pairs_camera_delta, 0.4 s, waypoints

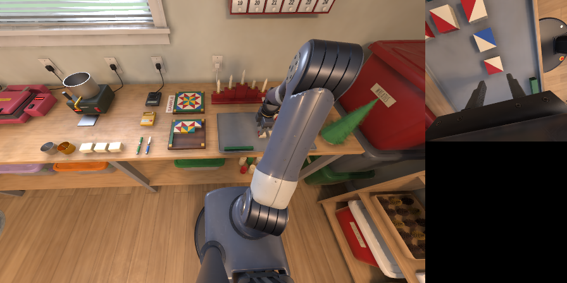R 263 -70 787, -1 53 85, 2 85 -53, 48. Base. Camera 687, 0 -54 -84

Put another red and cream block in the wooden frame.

position x=+25 y=+9 z=+12 rotation rx=+0.0 ry=+0.4 rz=-0.2 | base forward=+0 left=+0 turn_left=+0.0
